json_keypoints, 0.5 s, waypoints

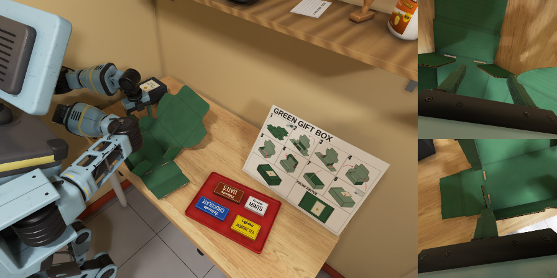R 416 144 82, 60 -11 -80, -18 -98 0, 0. L 568 119 86, 3 0 -100, 98 -18 3, 81. Base. Camera 122 -731 902, 50 47 -72, 69 -72 0
{"right": {"points": [344.7, 157.0, 178.0, 418.0, 154.0, 82.5, 414.3, 134.4, 82.4]}, "left": {"points": [564.2, 118.9, 206.4, 617.6, 109.3, 88.0, 518.2, 128.1, 84.9]}, "base": [0.0, 0.0, 0.000]}

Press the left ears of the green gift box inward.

{"right": {"points": [377.0, 150.5, 170.8, 457.7, 145.7, 81.5, 454.0, 125.9, 81.5]}, "left": {"points": [531.6, 125.8, 198.6, 580.0, 117.0, 78.7, 483.7, 135.4, 78.5]}, "base": [0.0, 0.2, 0.000]}
